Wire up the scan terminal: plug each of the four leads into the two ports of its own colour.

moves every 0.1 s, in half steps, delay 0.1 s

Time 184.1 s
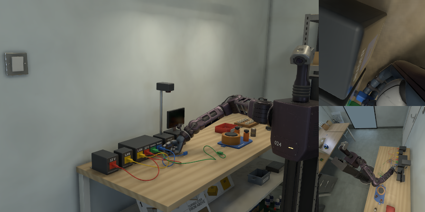C511 R507634639412499453500600499004t512531604i517547605m505547605r491536547l482535543e605580665

R487498506t510545463i496472482m499475482l500501500
R485496506i494472483r500501499l500500499
R485496508
R485494506
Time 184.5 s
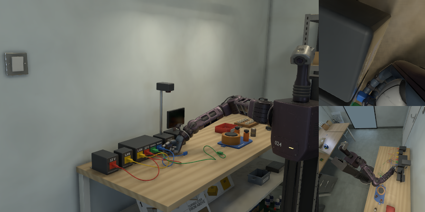C511 R506634640412500453501600498003t512532603i520547605m505547605r491536547l481535543e605581665

R483494508
hold
hold
hold
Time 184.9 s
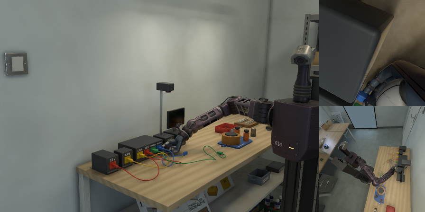C511 R506634640412500453501600498003t511532603i520547606m505548605r491536547l481535543e604581665

R490496503
R496498499
R498498498
R501498496t510545462i494472483
